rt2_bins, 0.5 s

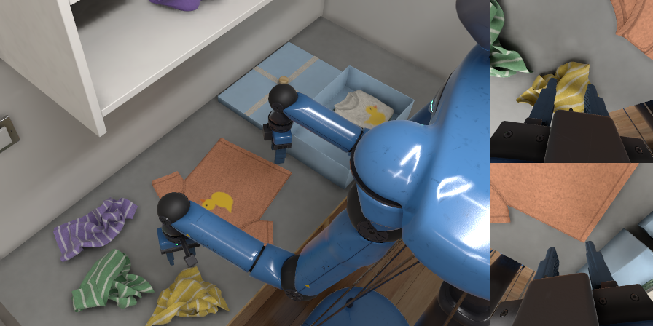R 496 -104 142, 0 0 -100, 74 -67 0, 42. L 487 308 113, 0 0 -100, -58 -81 0, 42. Base. Camera -37 705 1333, 39 -48 -79, -77 -64 1

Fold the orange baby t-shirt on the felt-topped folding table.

0 137 118 112 129 128 184 141 129 95 123 127 127 82 140 128 128 128
